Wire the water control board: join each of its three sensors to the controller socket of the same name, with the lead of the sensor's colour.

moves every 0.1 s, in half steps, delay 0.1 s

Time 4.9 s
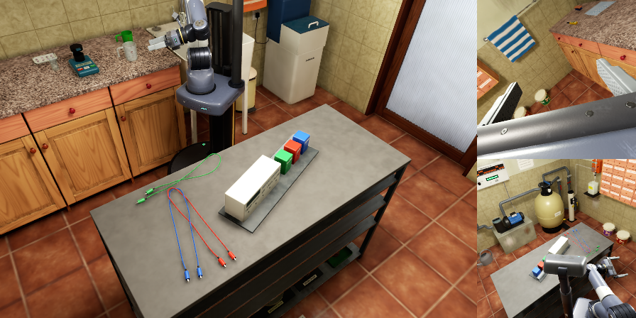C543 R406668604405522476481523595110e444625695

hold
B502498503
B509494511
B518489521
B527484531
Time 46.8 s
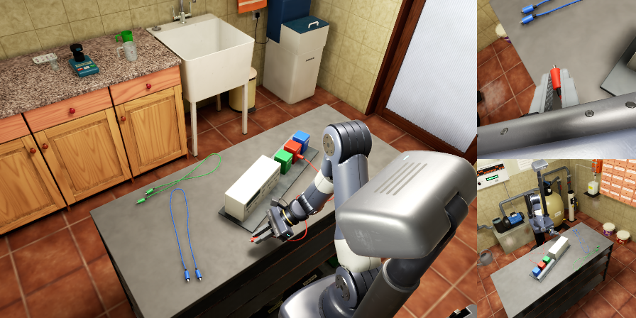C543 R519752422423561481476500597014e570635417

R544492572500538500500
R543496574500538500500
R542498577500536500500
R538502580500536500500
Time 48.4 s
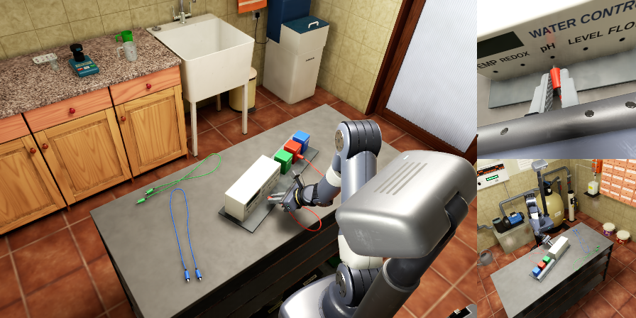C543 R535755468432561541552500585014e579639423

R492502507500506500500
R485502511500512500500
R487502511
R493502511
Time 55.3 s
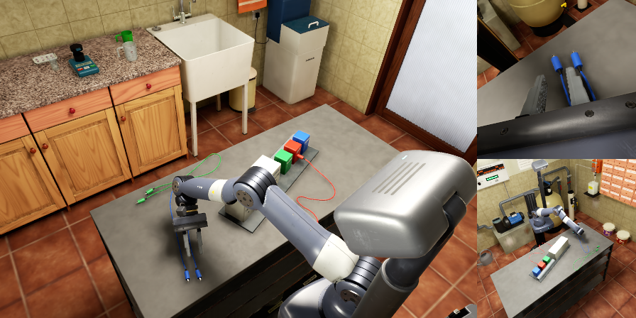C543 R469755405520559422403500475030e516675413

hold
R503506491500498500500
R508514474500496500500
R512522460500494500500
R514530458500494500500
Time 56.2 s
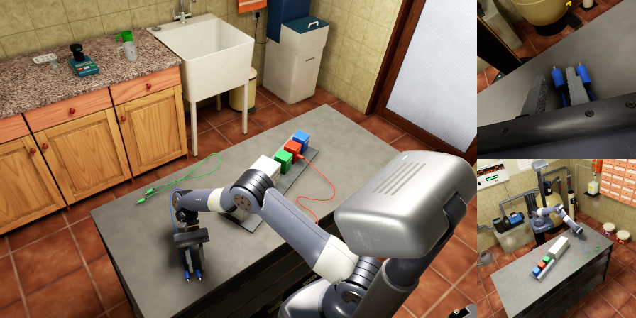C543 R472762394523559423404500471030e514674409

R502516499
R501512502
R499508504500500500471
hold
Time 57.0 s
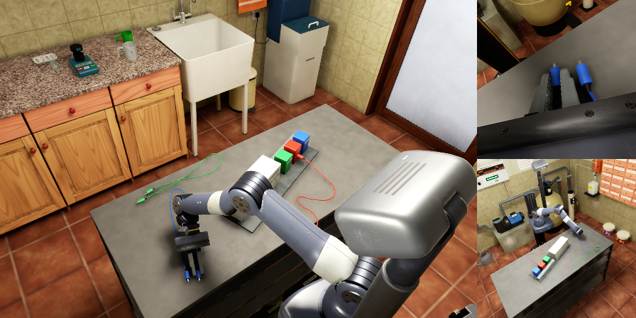C543 R472765393523558422404499471014e513676409

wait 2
R503488501502502499500
R504464501502504499500
R509436501500512500500
R515422501500522500500
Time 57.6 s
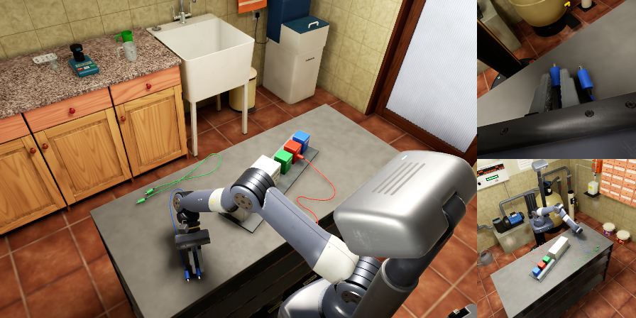C543 R473758393520559422403500475014e517668408

R529414505500530500500
R545414509498532501500
R558422517497534499500
R567430527499534498500
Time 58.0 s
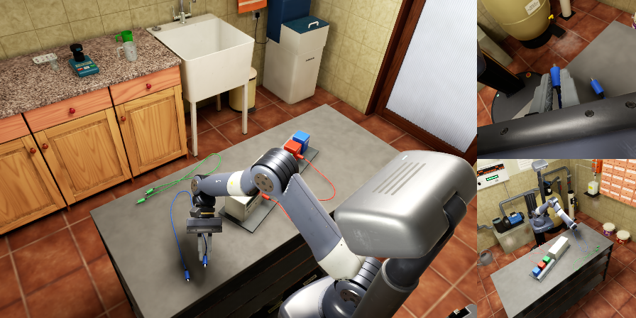C543 R480741394503559419400499496014e527652407

R577442536500532500500
R581454543500532500500
R583466549497532499500
R584472557499532498500
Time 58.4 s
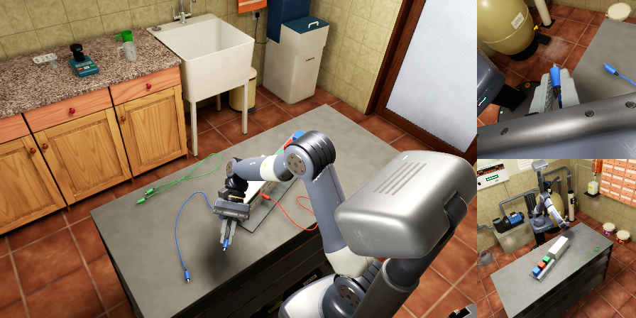C543 R497728401482559421402500522014e546637406

R583480562500532500500
R582486564500532500500
R581492568500532500500
R580498573500532500500
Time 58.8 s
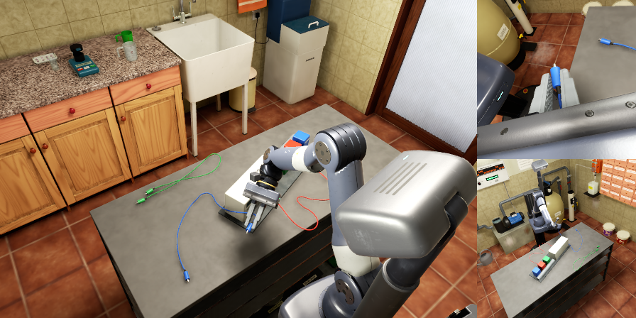C543 R515724414463559428411500545014e563631407

R578502574499532498500
R577506576499532498500
R576510580500532500500
R575512583500534500500
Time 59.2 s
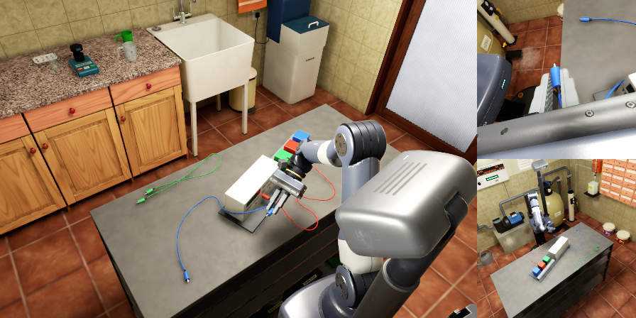C543 R535724432445558441427500568014e578631412

R573514584500534500500
R571516584500534500500
R570518587500532500500
R569520589499532498500
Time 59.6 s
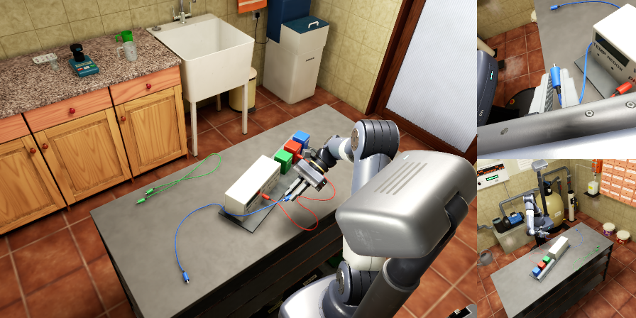C543 R549726447432558454444500583014e586634417

R567522592499534498500
R565522590502534499500
R564522593502534499500
R562524594500534500500
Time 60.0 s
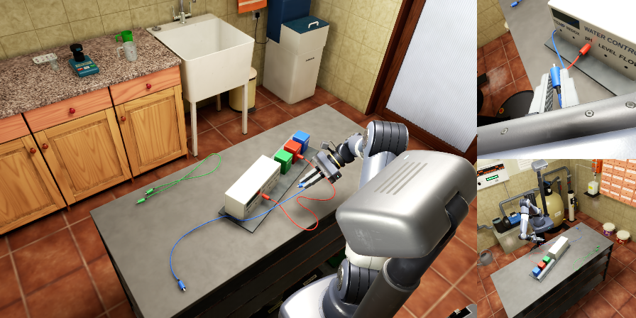C543 R563730466424558473466500594014e597640424

R561526598500534500500
R559526599500534500500
R556526602500534500500
R554528602500534500500
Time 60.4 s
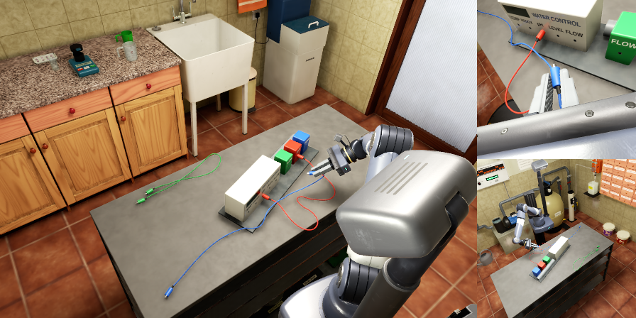C543 R576735487419558492491500600014e605649430

R550530604500534500500
R547532607502534499500
R542532610502534499500
R536534612500536500500
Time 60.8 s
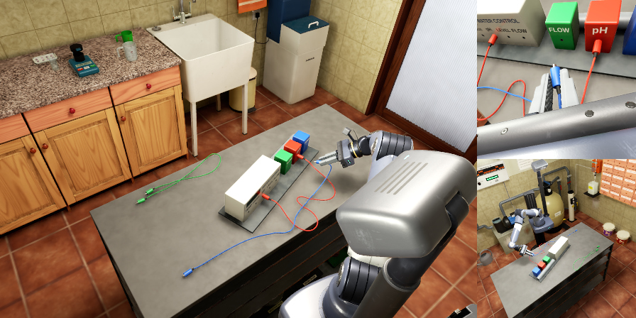C543 R587741508420558513516500599014e612660437

R524538612500536500500
R511542612502534499500
R495540601502530499500
R481538586500528500500
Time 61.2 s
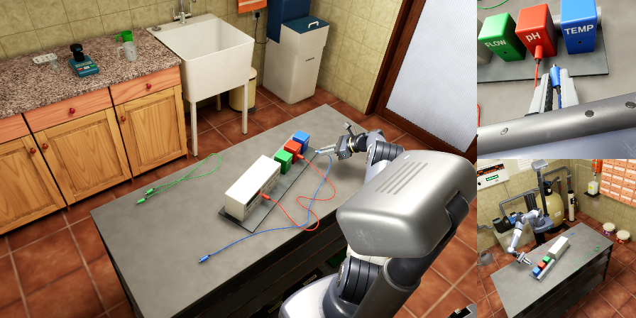C543 R591748531426558532540500592014e613675444

R474532563500522500500
R474524542502514499500
R483514524502508499500
hold
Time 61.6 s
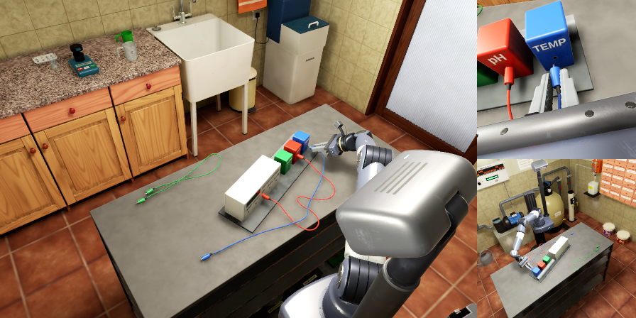C543 R586754542431558543552500585014e609682447

hold
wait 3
R502506508
hold
R502506508
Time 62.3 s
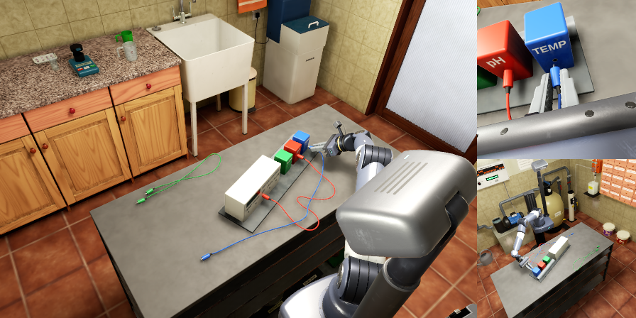C543 R586754542431558543553499585014e609682448

hold
hold
hold
R499506509498504501500
R495506510498506501500
